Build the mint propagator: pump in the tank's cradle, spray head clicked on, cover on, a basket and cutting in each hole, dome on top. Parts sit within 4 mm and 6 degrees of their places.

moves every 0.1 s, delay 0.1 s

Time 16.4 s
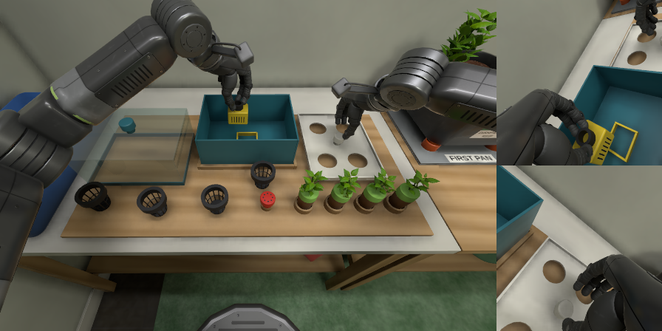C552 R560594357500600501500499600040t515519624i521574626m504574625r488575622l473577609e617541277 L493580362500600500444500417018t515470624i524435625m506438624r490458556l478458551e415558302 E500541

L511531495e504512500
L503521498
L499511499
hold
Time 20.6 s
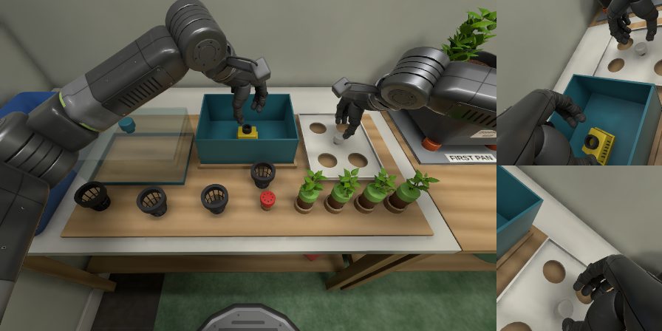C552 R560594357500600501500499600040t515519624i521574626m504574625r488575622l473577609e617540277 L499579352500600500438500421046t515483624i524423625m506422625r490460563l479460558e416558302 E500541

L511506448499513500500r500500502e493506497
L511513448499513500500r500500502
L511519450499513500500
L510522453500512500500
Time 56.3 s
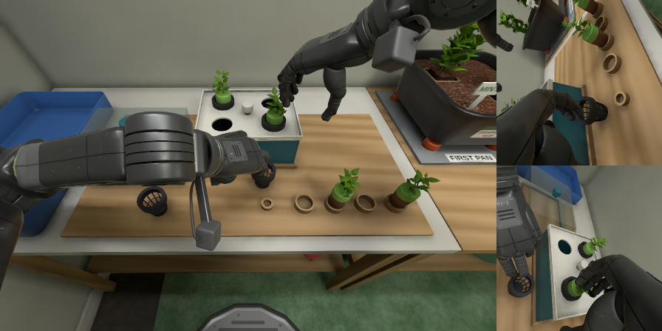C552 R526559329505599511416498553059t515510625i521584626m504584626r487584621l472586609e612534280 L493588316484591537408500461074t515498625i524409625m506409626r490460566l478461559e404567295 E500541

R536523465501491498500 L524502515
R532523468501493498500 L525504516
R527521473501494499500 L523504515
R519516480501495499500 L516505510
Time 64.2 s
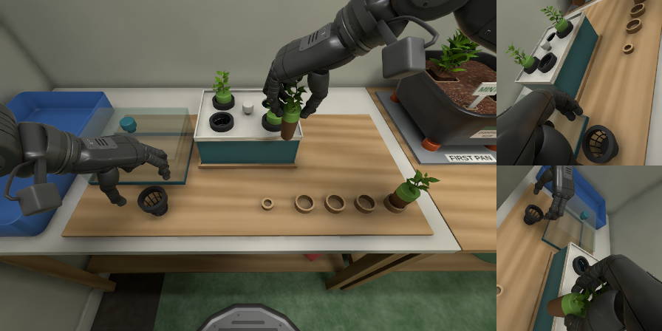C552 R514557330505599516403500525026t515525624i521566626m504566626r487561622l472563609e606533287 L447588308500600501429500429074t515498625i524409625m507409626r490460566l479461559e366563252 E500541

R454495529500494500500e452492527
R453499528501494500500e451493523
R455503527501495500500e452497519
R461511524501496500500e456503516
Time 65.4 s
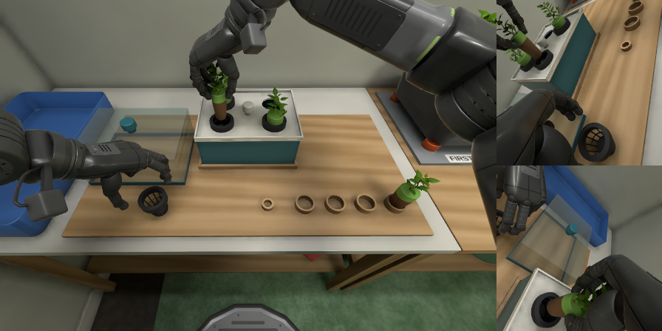C552 R482563350502598517401500513025t515525624i521566626m504565626r487560622l472563609e571534304 L447590307500600500429500429074t515498625i524409625m507409626r490460566l479461559e366564250 E500541

hold
L502501499
L502501500
hold
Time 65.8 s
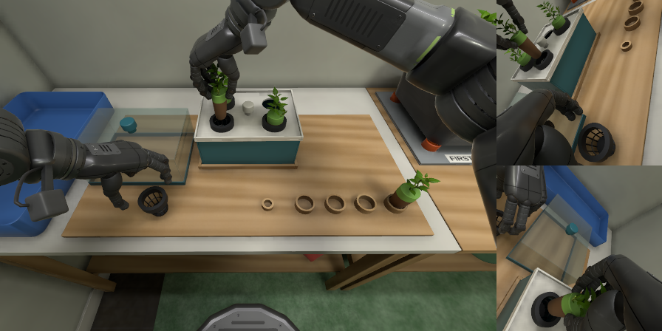C552 R482563350502599517401500513025t516525624i521566626m504565625r487560622l472562609e571534304 L447590307500600500429500429074t515498625i524409625m507409626r490460566l479461559e366564250 E500541

hold
hold
R502509499 L501509499
R502519499 L501517499
R502525499 L501519499
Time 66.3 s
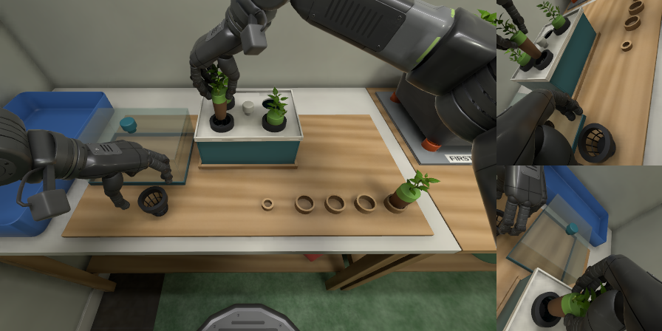C552 R482564350502598517401500513025t516525624i521566626m504565625r487560622l472562609e571535304 L447590308500600500429500429074t515498625i524409625m507409626r490460566l479461559e366564250 E500541

R501524499t500511497 L501516499t500498500i500503500m500503500
R501523499 L501511498t500496500i500505500m500505500
R501519499t500508498i500495499m500498499 Li500505500
R501512499t500503500i500498500m500499500 L501501499t500496500i500505500m500505500
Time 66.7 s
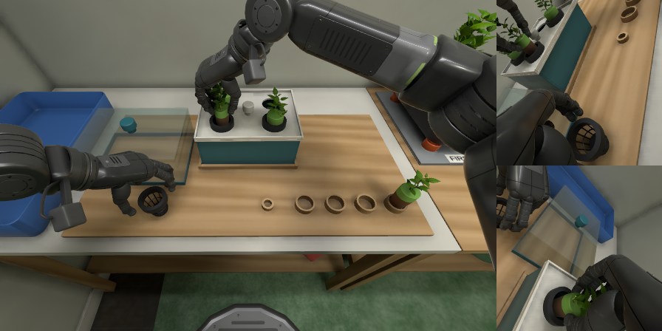C552 R482574350502598517401500513025t515525624i521566626m504565625r487560622l472562609e573541305 L447598308500600500429500429072t515497625i524410625m507410626r490460566l479461559e366565249 E500541

R501505499t501499500i500501500m500501500r500501500l500501500 Lt500496500i500505500m500505500
Rt501499500i500501500m500501500r500502500l500502500 Lt500496500i500505500m500505500
Rt500498500i500502500m500502500r500503500l500503500 Lt500496500i500505500m500505500
Rt500498500i500502500m500502500r500503500l500503500 Lt500496500i500505500m500506500
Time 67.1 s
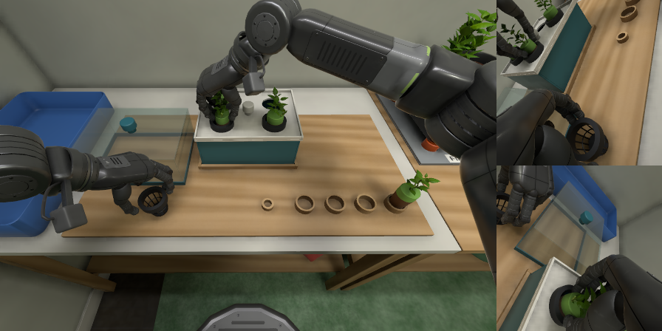C552 R482578350502598517401500513029t516523624i521567626m504566625r487560622l472563609e573542305 L447598307500600500429500429059t515492625i523418625m506418626r490460566l479461559e366565249 E500541

R501499499t500495500i500506500m500506500r500507500l500507500 L501499499t500496500i500505500m500506500
R501489499t500491500i500511500m500511500r500516500l501514500 L501490499t500501500i500505500m500502500
R501476499t500488500i500513500m500514500r500515500l500516500e497484499 L502478500t500498500i500501500m500501499e502493509
R501462499t500492500r500515500l501512500e494476498 L505465503t501492500i500501500m500503499r500500499l500500499e506493519
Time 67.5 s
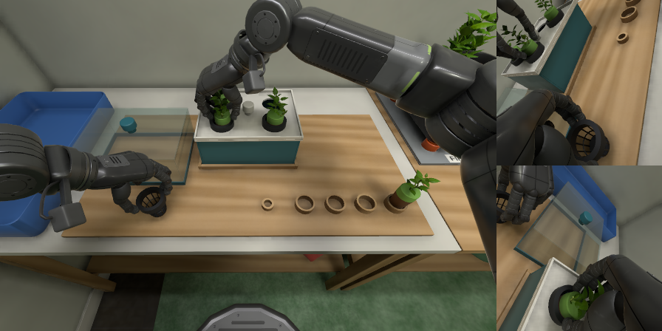C552 R482576350502599517401500513040t516518625i521574626m504573626r487569622l472571609e573541305 L447596307500600500429500429053t515490625i524423625m506422626r490460566l479461559e366565249 E500541

R502453498t500502500i500498500m500499500r500502500l500502500e492473497 L510456507t501487499i500502500m500505499r500500497l500500497e511495531
R506453496t499500500i500501500m500501500r500504500l500504500e496474495 L516452513t501487499i500504500m500506499
R514462494500501500500t500498500i500503500m500503500r500504500l500505500 L520454518i499507499m500508498r500500497l501500497
R528472489499502501500 L524458522t500488499r500500497l501499498
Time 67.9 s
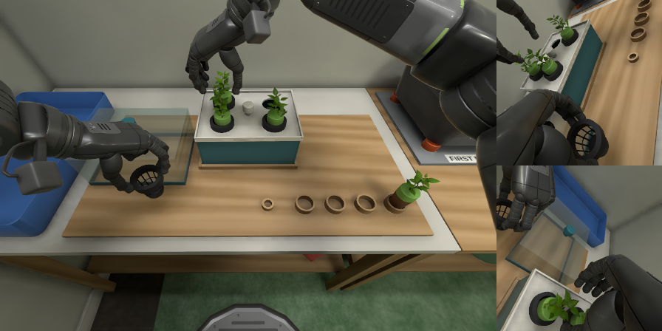C552 R483560350502598517401500513052t516513625i521580626m504580626r487580622l472581609e571531304 L450581310500600500429500429051t515488625i524422626m506422626r490460564l479461557e370563261 E500541

R540479483498503501500r500502500 L528461525l501499498
R549489480497504501500t500499500 L531465527r500500497l500500498
R553497478497504500500e545500481 L533467528
R552503478497504500500 L533471530r499499497l500500498
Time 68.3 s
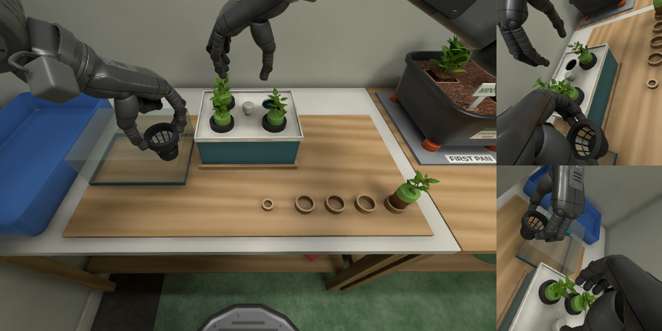C552 R498549344502599515401499517059t515510625i521584626m503584626r487585622l472587609e585529299 L462562322500600500429500429050t515488625i523423625m507423625r491460560l479460554e384558282 E500541

R552506478497504501500 L534474532
R552510479497503501500 L536477533
R553512479497503500500e542512469 L537480534r500499499l500499499
R551513479497504500500e538511467 L537485534
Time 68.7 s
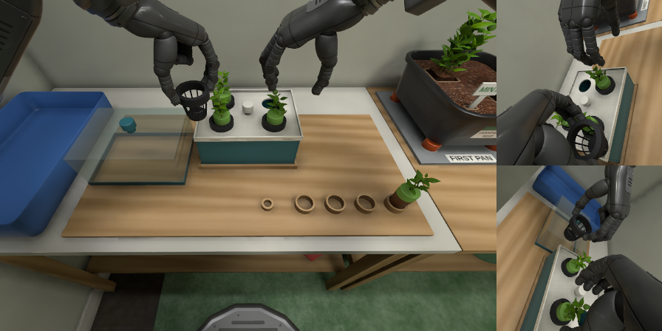C552 R520551335501599511403499522060t515510625i521584626m503584626r487585622l472587609e604533288 L476550336500600499429499429050t515488625i523423625m507423625r490459558l479460552e401549296 E500541

R550514478497504500500e536514465 L538488535
R550516479497504501500e533513462 L538494536r500499499l500499499
R550518480497504500500 L538500537
R549517480497503500500 L537507536
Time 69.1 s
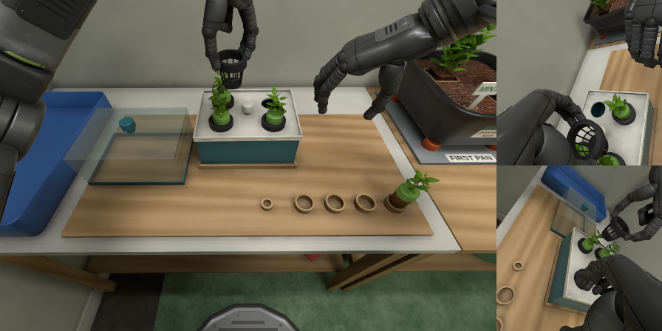C552 R542557326501600507404499528060t515510625i521584626m503584626r487585622l472587609e620539272 L493544351499600499429499429050t515488625i523423625m507423625r490458557l478459551e419541303 E500541

R548519479497503500500 L535517534
R548519479497504500500 L530529530
R547520480498504500500 L524538525
R543519481498503501500 L515543517
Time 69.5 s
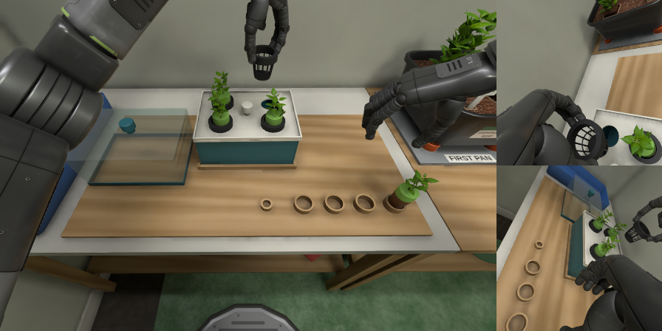C552 R563565317501600503406499533060t515510625i521584626m503584626r487585622l472587609e630545254 L508550366499600499429499429050t515488625i523423625m507423625r490458556l478458551e437540306 E500541

R538518483498503500500 L508541510e505517502
R528515487498502500500 L503534504
R518511492 L500523500
R508506496 L499512499
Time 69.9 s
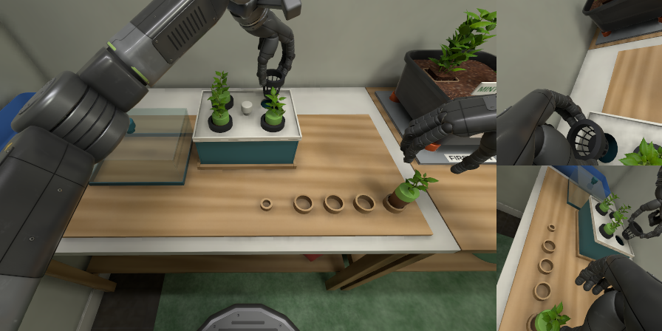C552 R580572311500600501407499537060t515510625i521584626m503584626r487585622l472587609e634548238 L513567371499600500429499429050t515488625i523423625m507423625r490458556l478458551e440548307 E500541

hold
L498501499
hold
hold
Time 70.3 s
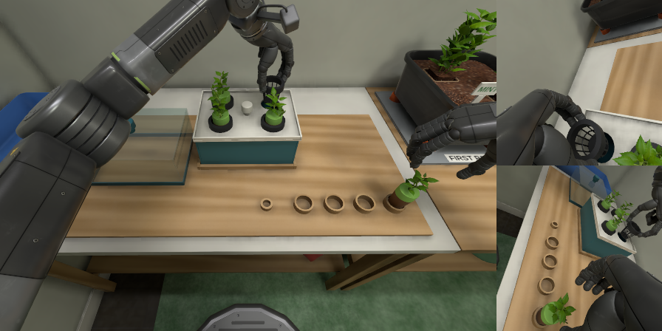C552 R582573310499600500407499537060t515510625i521584626m503584626r487585622l472587609e635548236 L513570371500600500429500429050t515488625i523423625m507423625r490458556l478458551e439550307 E500541

R499500499500501500500
hold
L498499498
hold
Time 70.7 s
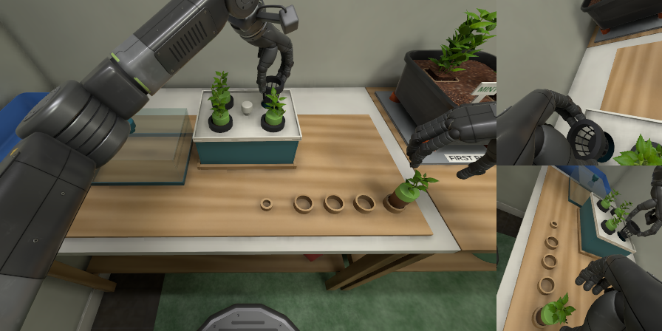C552 R582573310499600500408499538060t515510625i521584626m503584626r487585622l472587609e635548236 L513570371500600500429500429050t515488625i523423625m507423625r490458556l478458551e439550307 E500541

L498500499
hold
hold
R499510499 L500508500
R498521499 L500516500
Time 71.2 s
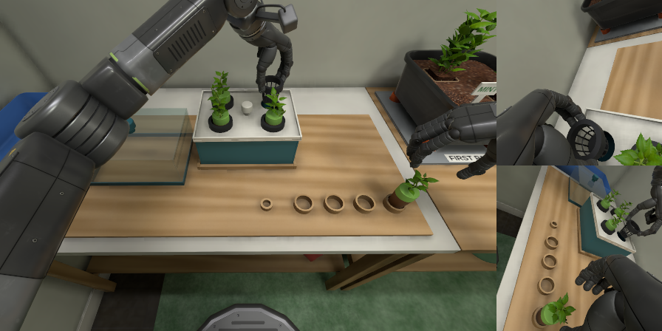C552 R582573310499600500408499538060t515510625i521584626m503584626r487585622l472587609e635548236 L512569371500600500429500429050t515488625i523423625m507423625r490458556l478458551e439550307 E500541

R498528499 L500522500
R499530499 L499522500
R499530499500500499500 L499521499
R499529499t500502500m501497500r500497500l500498500 L499516498t500491499i500505499m500505499r500499500
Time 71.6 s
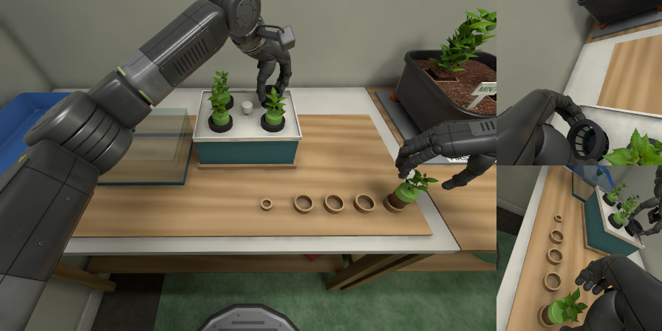C552 R582584310499600500408499538060t515510625i521584626m503584626r487585622l472587609e635549234 L513577372500600500429500429050t515488625i523423625m507423625r490458556l478458551e438555307 E500541

R499525499t500508500i500494500m501491500r500492500l500492500 L499510498t500497500i500502500m500502500
R499519499t500512500i500491500m500488500r500488500l500489500 L499504499t500501500i500499500m500499500r500501500
R499512499t500511500i500490500m500487500r500488500l500490500 Lt500501500i500498500r500501500
Rt500510500i500488500m500488500r500488500l500490500 L499500499t500501500i500498500m500498500
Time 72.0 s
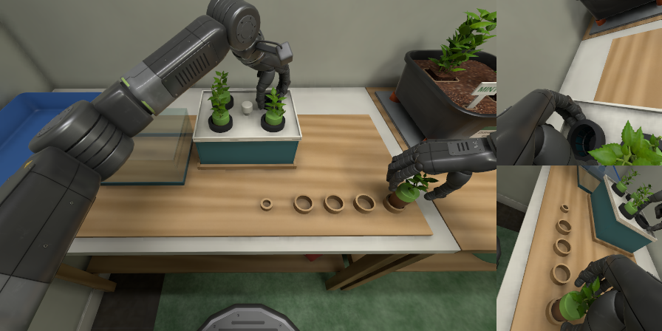C552 R582594310500600500408500538046t515516625i521579626m504576626r487577622l472579610e635550233 L513582371500600500429500429052t515490625i524422625m507422625r490458556l478458551e438557307 E500541

Rt500509500i500492500m500494500r500494500l500491500 L499491499t500502500i500497500m500497500
Rt500498499i500492499m500500499r500495500l500496500 L498479499t500499500i500503500m500502500r500502510l501503509
Rt500503499i500497499m500496498r500495500l500494500 L495465497t500495500i500503500
Rt500508498i500495498m500495498 L491457496t501490499i500505500m500505499r500500505l500501505
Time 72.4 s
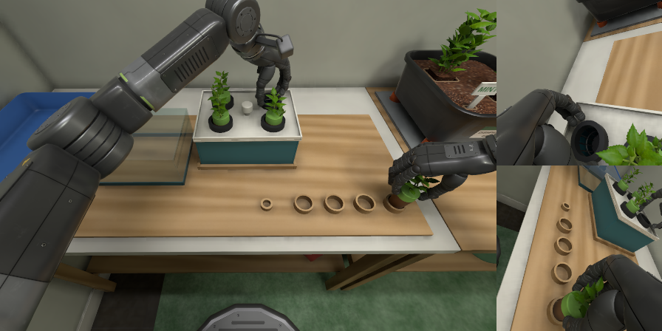C552 R582595310500600500408500538033t515522625i521570626m504570626r487566622l472568610e635550233 L512578371500600500429500429056t515491625i524420625m507420625r490459558l479459553e438555307 E500541

Rt500511498i500497499 L480457493t500496500i500501500m500501500r500499502l500500502
R499499499 L468465490i500501500m500501500e478480498
R498490499 L458474487t500496500i500502500m500502500r500500501l501500500
R498479499i500496499 L452482485t500498500i500499500m499500500l500500501
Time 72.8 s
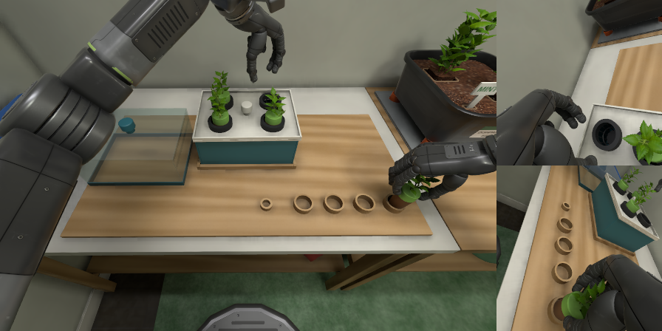C552 R582595310500600500408500538031t515523624i521569625m504568625r487562622l472564610e635550233 L505561369500600500429500429046t515485624i524424625m507424625r491460565l479461559e433547307 E500541

R496466502t501508499 L449491483i500499500m500499500
R492458506 L448497483
R484457513e497493529 L448502484
R477459519 L448505484
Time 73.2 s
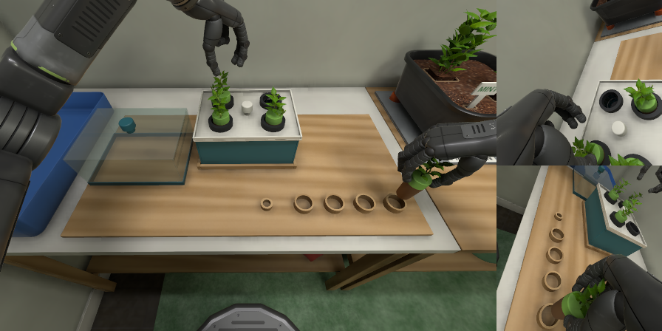C552 R581582311500600500408500538030t515524624i521568625m504568625r487562622l472564610e635550236 L484555363500600501429501429044t515483624i524424625m506424625r491460566l479461560e415548303 E500541

R470463525 L448508484l500500499e459507480
R466470528 L448510483
R464475529 L449512483
R463478530 L451513483
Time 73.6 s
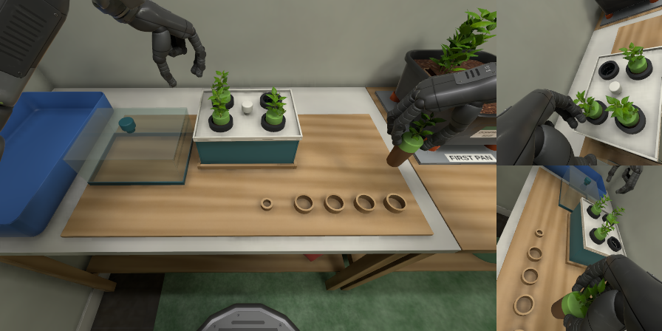C552 R569566321500600500407500538029t516524624i521568625m504568625r487562622l472564610e631545254 L462558356500600501429500429044t515483624i524424625m507424625r491460566l478461560e397552294 E500541

R462481531 L451516484
R462484532e472484541 L452517485
R461487533t500506499m500496499e469484539 L456518486
R461489533e466484537 L462517487
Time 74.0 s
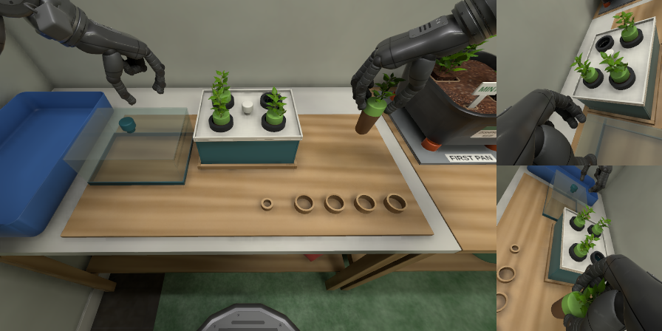C552 R553557335500600499407500538029t516524624i521568625m504568625r487562622l472564610e620540273 L442564349500600500429500429044t515483624i524424625m507424625r491460566l478461559e383558281 E500541

R461492533t500508498i499495499 L473515491
R460493533t500509498 L483512494
R460497534t500510498m501496499 L493508497
R461499534t500511498i500493499m501494499r500498500l500499500
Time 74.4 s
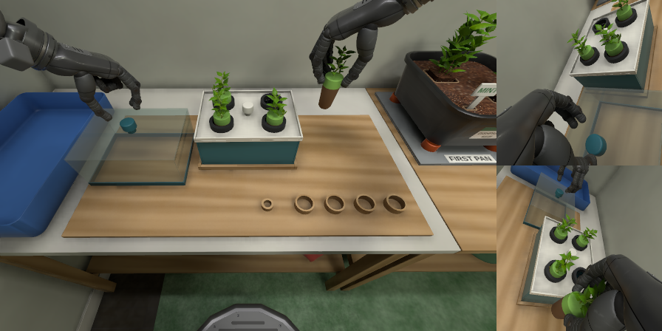C552 R536554350500600499407501538028t516525624i521568625m504567625r487562622l472564610e605535288 L429571346500600500429500429044t515483624i524424625m507424625r491460566l478461559e376561272 E500541

R462504533
R463509532m500494498
R469515526
R477520519e471502511
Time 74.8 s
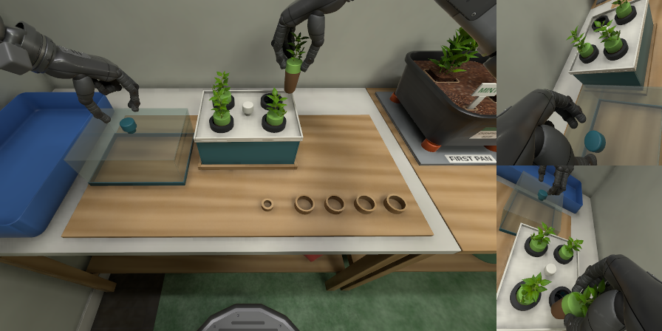C552 R519555365500600499407501538026t515525624i521567625m504566626r487560622l472563610e585534299 L429571345500600500429500429044t515483624i524424625m507424625r491460566l478461559e376561271 E500541

R488521511
R497518504
R501511500
hold
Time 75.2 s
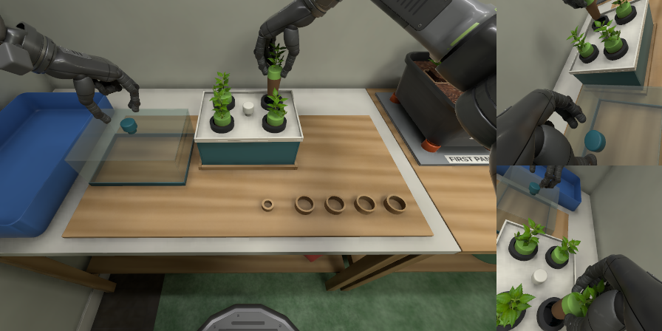C552 R513563371500600500408500538026t515525624i521566625m504566625r487560622l472563610e578536303 L429572345500600500429500429044t515483624i524424625m507424625r491460566l478461559e376561271 E500541

hold
hold
hold
hold
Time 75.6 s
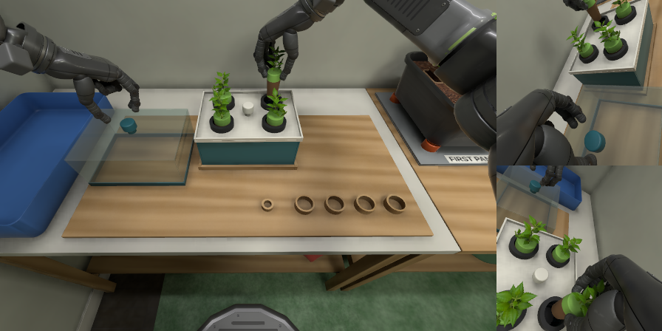C552 R513564371500600500408500538026t515525624i521566625m504566625r487560622l472563610e578537303 L429572345500600500429500429044t515483624i524424625m507424625r491460566l478461559e376561271 E500541

L502501499
hold
L502500499
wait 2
R502508498 L501509499
